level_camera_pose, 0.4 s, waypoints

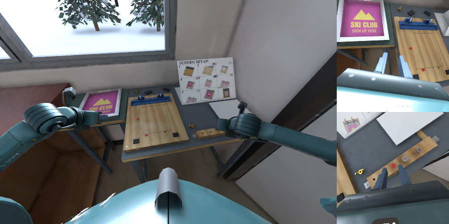R 266 429 353, 12 78 61, 98 0 -20, 30. L -298 355 350, 7 70 72, 100 -1 -9, 31. Base. Head 0 43. Camera 507, 0 68 73, 100 0 0
R567607338512578561598500480030 L426589338507570572600499491031 B500500500 E500500

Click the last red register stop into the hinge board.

R568618345512578562598501481030
